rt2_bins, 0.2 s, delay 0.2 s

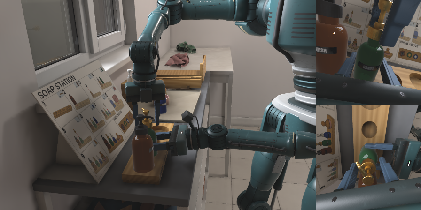R 520 -103 973, 0 0 -100, -97 25 0, 50. L 521 -99 906, 86 -50 -12, -50 -86 1, 52. Base. Camera 749 650 1315, -31 -88 -35, -94 35 -5

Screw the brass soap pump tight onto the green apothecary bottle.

0 128 128 141 128 128 198 139 128 128 128 128 128 128 156 128 128 128
